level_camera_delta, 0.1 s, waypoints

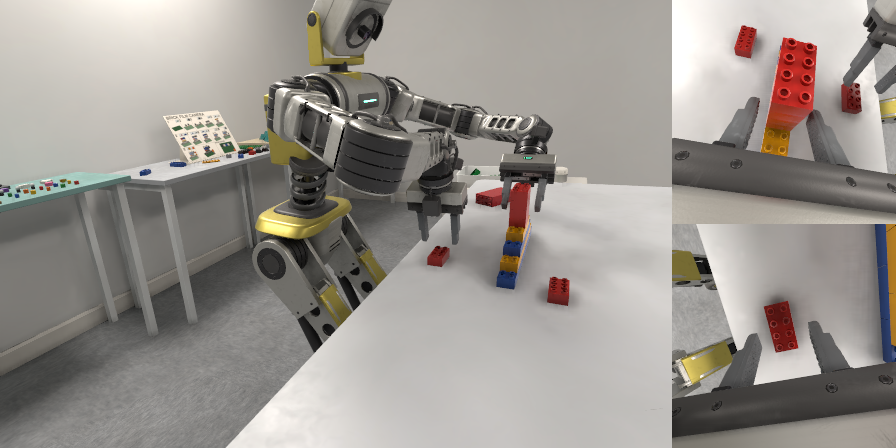R 201 313 821, 13 97 23, 87 -1 -49, 54. L 381 261 848, -38 64 -66, -87 0 50, 54. Base. Camera 373, -2 31 95, 100 7 0

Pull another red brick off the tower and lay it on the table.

R538446498500500500500 L500500499501499500458 B500500500
